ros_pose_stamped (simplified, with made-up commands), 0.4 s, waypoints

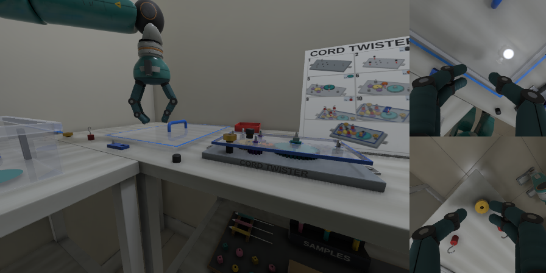R 387 -459 45, 0 0 -100, -76 65 0, 34, tips 0 -26 146, 12 25 147, -12 25 147. L 458 350 71, -1 0 -100, 56 -83 0, 33, tips 0 26 145, 12 -25 147, -12 -24 147. Base. Head 28 12. Camera 169 44 103, 86 46 -21, 47 -88 0
right_pose: {position: {x: 0.3868, y: -0.4586, z: 0.0446}, orientation: {x: 0.416, y: -0.909, z: 0.002, w: 0.001}}
right_gripper: {position: 0.0335}
right_thumb: {thumb_x: 0.0000, thumb_y: -0.0256, thumb_z: 0.1458}
right_index: {index_x: 0.0115, index_y: 0.0251, index_z: 0.1469}
right_middle: {middle_x: -0.0115, middle_y: 0.0249, middle_z: 0.1468}
left_pose: {position: {x: 0.4579, y: 0.3504, z: 0.0710}, orientation: {x: 0.957, y: 0.291, z: -0.005, w: 0.000}}
left_gripper: {position: 0.0329}
left_thumb: {thumb_x: 0.0000, thumb_y: 0.0255, thumb_z: 0.1451}
left_index: {index_x: 0.0115, index_y: -0.0245, index_z: 0.1466}
left_middle: {middle_x: -0.0115, middle_y: -0.0245, middle_z: 0.1465}
base: {forward: 0.0000, left: 0.0000, turn_left: 0.000}
head: {pan: 0.489, tilt: 0.208}

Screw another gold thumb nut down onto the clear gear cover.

right_pose: {position: {x: 0.3853, y: -0.4589, z: 0.0423}, orientation: {x: 0.432, y: -0.902, z: 0.005, w: 0.002}}
right_gripper: {position: 0.0334}
right_index: {index_x: 0.0115, index_y: 0.0250, index_z: 0.1469}
left_pose: {position: {x: 0.4575, y: 0.3502, z: 0.0712}, orientation: {x: 0.957, y: 0.291, z: -0.005, w: 0.000}}
left_gripper: {position: 0.0330}
left_thumb: {thumb_x: 0.0000, thumb_y: 0.0256, thumb_z: 0.1450}
left_index: {index_x: 0.0115, index_y: -0.0246, index_z: 0.1465}
left_middle: {middle_x: -0.0115, middle_y: -0.0246, middle_z: 0.1464}
base: {forward: 0.0001, left: -0.0002, turn_left: 0.000}
